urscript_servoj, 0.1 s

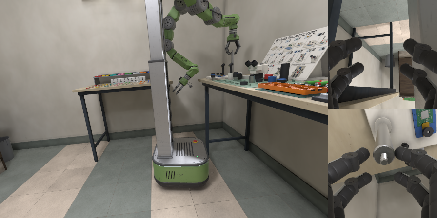R joints -46 48 15 36 137 123 9, 492 236 1026, 0 0 -100, -100 8 0, 30, tips 18 -23 146, 18 23 146, -18 23 147, -18 -23 146. L joints -9 -43 22 73 144 115 -126, -11 205 731, -67 7 -74, -11 -99 0, 50, tips 18 33 147, 18 -33 147, -18 -33 147, -18 33 147. Torso joints 842. Base. Camera 47 -1208 943, -13 96 -26, 99 11 -8
servoj([-0.8104, 0.8299, 0.2573, 0.6364, 2.3991, 2.1415, 0.1528]) # right
rq_move(195) # right
set_thumb([0.018, -0.023, 0.146]) # right
set_index([0.018, 0.023, 0.146]) # right
set_middle([-0.018, 0.023, 0.147]) # right
set_ring([-0.018, -0.023, 0.146]) # right
servoj([-0.1618, -0.7480, 0.3836, 1.2670, 2.5072, 2.0099, -2.1928]) # left
rq_move(154) # left
set_thumb([0.018, 0.033, 0.147]) # left
set_index([0.018, -0.033, 0.147]) # left
set_middle([-0.018, -0.033, 0.147]) # left
set_ring([-0.018, 0.033, 0.147]) # left
set_torso([0.842])
set_base([0.000, 0.000, 0.0000])

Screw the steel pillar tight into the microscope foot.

servoj([-0.8175, 0.7493, 0.3597, 0.6309, 2.3935, 2.1590, -0.3470]) # right
set_index([0.018, 0.024, 0.146]) # right
set_ring([-0.018, -0.022, 0.146]) # right
rq_move(153) # left
set_base([0.000, 0.000, 0.0001])
